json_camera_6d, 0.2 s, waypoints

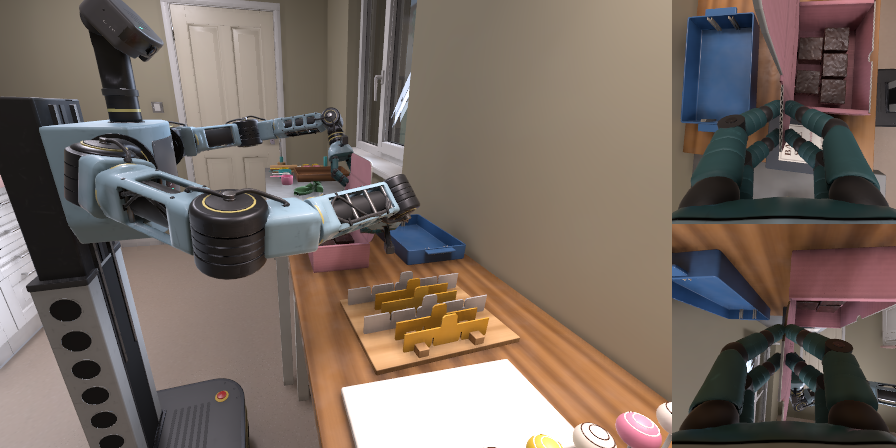R 99 -2 781, -5 21 98, -99 9 -7, 0, tips 19 -5 130, 19 8 130, -19 7 131, -19 -6 131. L 38 -144 1036, 23 97 -12, -95 20 -22, 0, tips 19 6 130, 19 -7 131, -19 -7 131, -19 6 131. Base. Camera 420, 1 -94 -35
{"right": {"position": [0.099, -0.002, 0.781], "rotation": [0.104, 0.974, -0.200, -0.993, 0.091, -0.072], "gripper": 0.000, "thumb": [0.019, -0.005, 0.130], "index": [0.019, 0.008, 0.130], "middle": [-0.019, 0.007, 0.131], "ring": [-0.019, -0.006, 0.131]}, "left": {"position": [0.038, -0.144, 1.036], "rotation": [0.192, -0.167, -0.967, -0.955, 0.195, -0.224], "gripper": 0.000, "thumb": [0.019, 0.006, 0.130], "index": [0.019, -0.007, 0.131], "middle": [-0.019, -0.007, 0.131], "ring": [-0.019, 0.006, 0.131]}, "base": [0.000, 0.000, 0.000]}

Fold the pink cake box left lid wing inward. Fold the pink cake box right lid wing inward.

{"right": {"position": [0.095, -0.002, 0.780], "rotation": [0.042, 0.976, -0.212, -0.999, 0.048, 0.025], "gripper": 0.000, "thumb": [0.019, 0.012, 0.121], "index": [0.019, -0.017, 0.115], "middle": [-0.019, -0.020, 0.113], "ring": [-0.019, 0.020, 0.114]}, "left": {"position": [0.034, -0.144, 1.035], "rotation": [0.288, -0.177, -0.941, -0.919, 0.226, -0.324], "gripper": 0.000, "thumb": [0.019, -0.010, 0.121], "index": [0.019, 0.019, 0.114], "middle": [-0.019, 0.018, 0.115], "ring": [-0.019, -0.019, 0.114]}, "base": [0.000, 0.000, 0.000]}
